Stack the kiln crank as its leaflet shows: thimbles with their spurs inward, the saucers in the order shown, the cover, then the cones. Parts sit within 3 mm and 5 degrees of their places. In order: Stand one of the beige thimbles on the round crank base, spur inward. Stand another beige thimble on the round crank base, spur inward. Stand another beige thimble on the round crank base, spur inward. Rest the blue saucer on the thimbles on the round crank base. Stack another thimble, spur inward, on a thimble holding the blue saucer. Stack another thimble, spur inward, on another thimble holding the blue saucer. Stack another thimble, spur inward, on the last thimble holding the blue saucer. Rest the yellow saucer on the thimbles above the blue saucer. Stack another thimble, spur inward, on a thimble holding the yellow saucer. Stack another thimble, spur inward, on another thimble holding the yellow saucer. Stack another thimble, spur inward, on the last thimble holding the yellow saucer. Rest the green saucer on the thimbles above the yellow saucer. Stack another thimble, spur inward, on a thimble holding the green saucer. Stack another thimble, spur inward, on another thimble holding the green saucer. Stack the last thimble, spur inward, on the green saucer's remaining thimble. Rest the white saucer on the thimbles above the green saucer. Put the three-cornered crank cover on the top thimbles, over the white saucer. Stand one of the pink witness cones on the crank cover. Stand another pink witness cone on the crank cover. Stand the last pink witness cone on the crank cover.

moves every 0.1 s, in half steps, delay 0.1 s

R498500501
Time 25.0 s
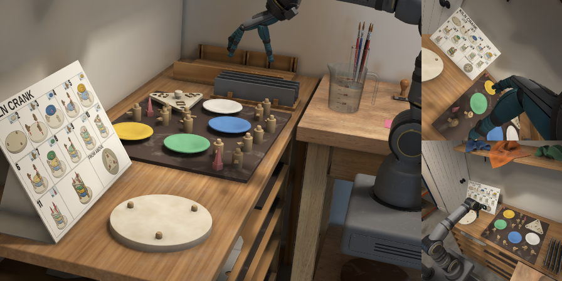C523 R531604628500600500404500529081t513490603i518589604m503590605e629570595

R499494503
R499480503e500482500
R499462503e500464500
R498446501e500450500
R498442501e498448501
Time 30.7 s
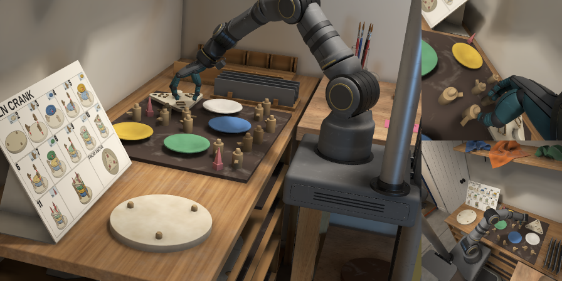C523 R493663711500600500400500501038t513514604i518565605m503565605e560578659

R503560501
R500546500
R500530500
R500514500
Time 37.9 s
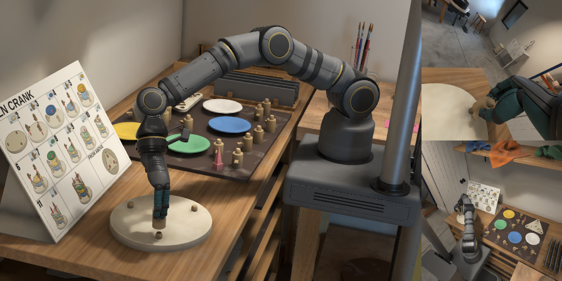C523 R485664541499600500520501402021t514522604i517556606m504554605e539591607

R499528503
R501522502
R499516503
hold
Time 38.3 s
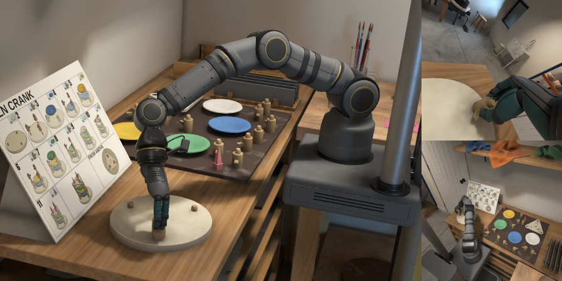C523 R485670541499600500520500402021t513522604i517556606m504554605e538594607

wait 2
Rt501509498i500493498m500498499
Rt499500500i500499500m500499500
Rt500499500i500501500m500501500
R501502502t500499500i500502500m500502500
Rt500498500i500502500m500503500
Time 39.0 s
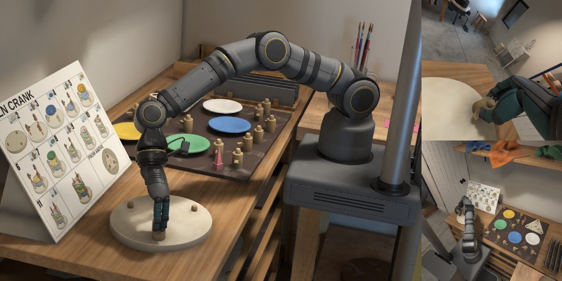C523 R485670541499600500520501402023t513520604i518557606m504555605e538595607

Rt500497500i500503500m500503500
Rt500495500i500505500m500506500
Rt500495500
hold
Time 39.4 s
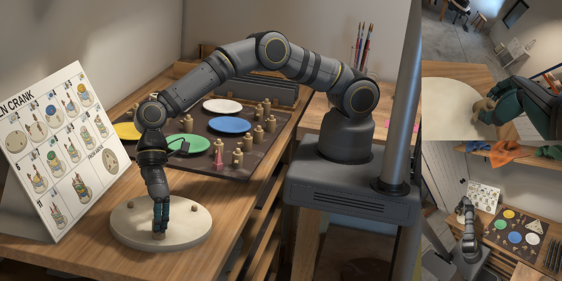C523 R485671541499600500520501402032t513516604i518561606m504560605e538595606

hold
R500480504t500496500i500503500m500503500
R501446506500498500500t500496500m500503500
R507426519501494497500t500499500
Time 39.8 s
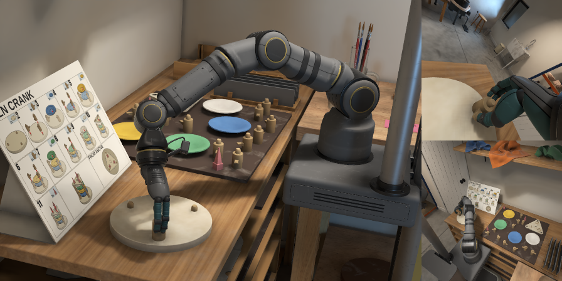C523 R485668541499600500521501402040t513512604i518565606m504564605e538593607

R519426542501490495500t500502500
R534450571501484490500e520454533
R546474596502476487500
R554492612503472486500
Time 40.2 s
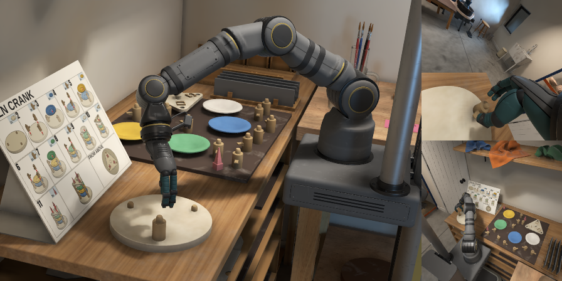C523 R489658549502600501527500404039t513513604i518565606m504565605e541587611

R556500620505470485500
R557504622507470484500
R557504622507468484500
R559504621507468484500
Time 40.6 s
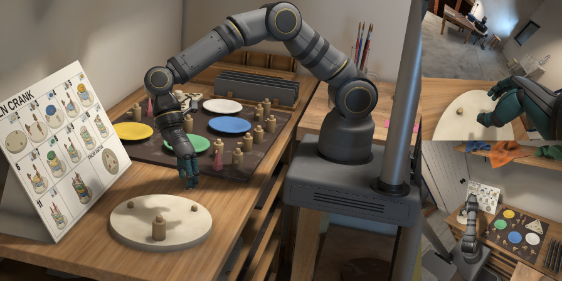C523 R500658573511599505546500411039t513513604i518565606m504565605e545579621

R559504621510468485500
R559504621510470485500
R559506621511470487500
R559506621511468487500
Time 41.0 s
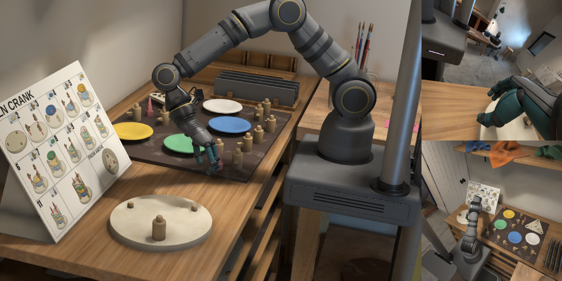C523 R509659591516598512560500420039t513513604i518565606m504565605e548576626

R559504621511468487500
R558504619512468488500
R556504620512468488500
R550504614514468489500
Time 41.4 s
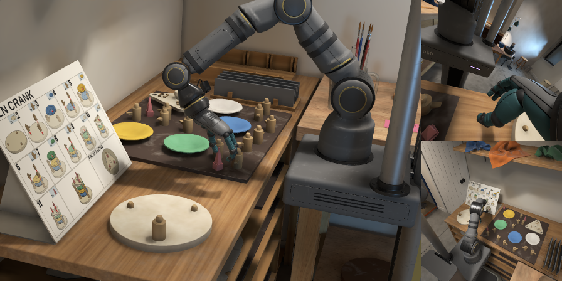C523 R520660613520596521574500433039t513513604i518565606m504565605e552572630

R541506606514466489500e509492504
R527504587515470491500
R515504559512476493500
R505502535507484496500
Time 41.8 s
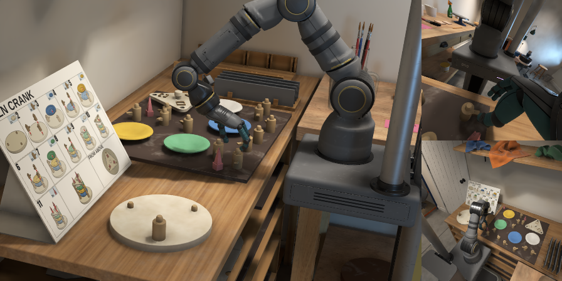C523 R526660631520592533585500448039t513513604i518565606m504565605e555570632

hold
R500500507502496499500
hold
hold
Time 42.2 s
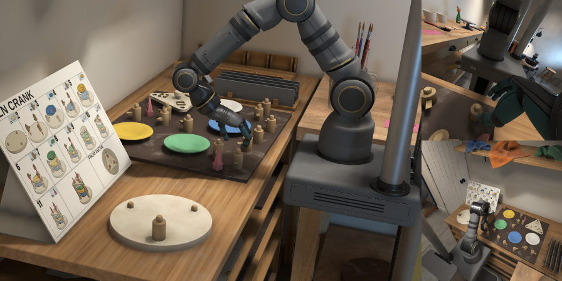C523 R527661634520591536588500452039t513513604i518565606m504565605e554571632

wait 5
R500502500
hold
hold
hold
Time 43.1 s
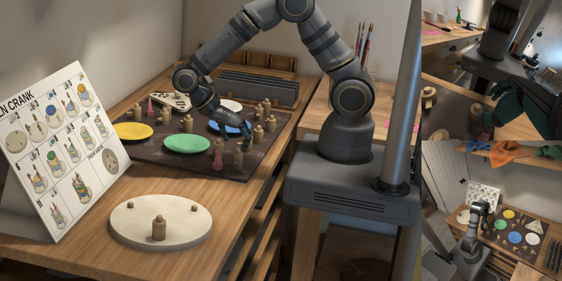C523 R527661633520591536588500452039t513513604i518565606m504565605e554571632

R504520507500502500500
R508542514500504500500
R511562519
R511564519
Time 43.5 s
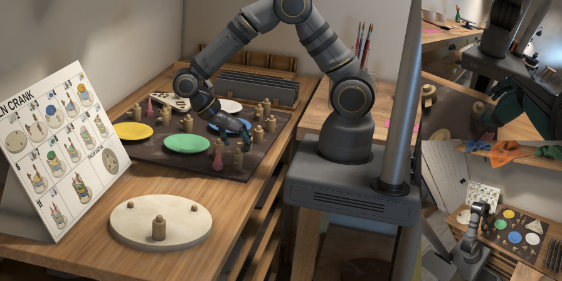C523 R528667635520591536587500451039t513513604i518565606m504565605e552573633

R509550515
R506532510
R504514507
hold
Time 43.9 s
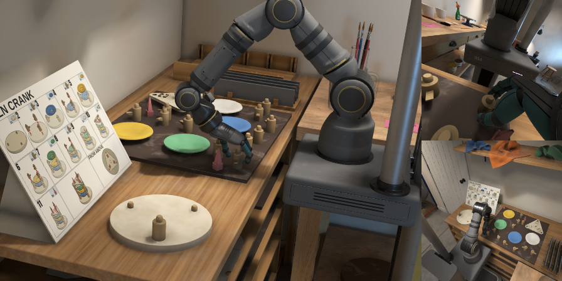C523 R529674637520591536587500451039t513513604i518565606m504565605e549576634

hold
Rt500503500i500496500m500497500
Rt500508500i500491500m500492500
Rt500512500i500487500m500488500
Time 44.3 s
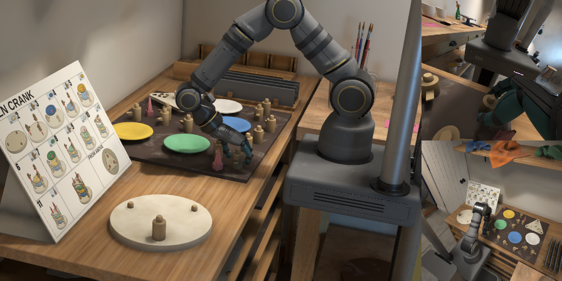C523 R529674637520591536587500451036t513515604i518563606m504563605e549576634

Rt500511500i500488500m500488500
Ri500495499m500495500
Rt500505498i499495498m500499499
Rt501512496i499492497m500498498
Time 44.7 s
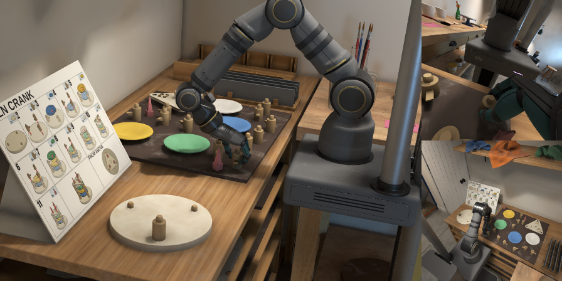C523 R529674637520591536587500451023t513520605i518555606m503555606e549576634

Rt501517494i499489496m500496497
hold
Rt501517495i499488496m500494498
hold
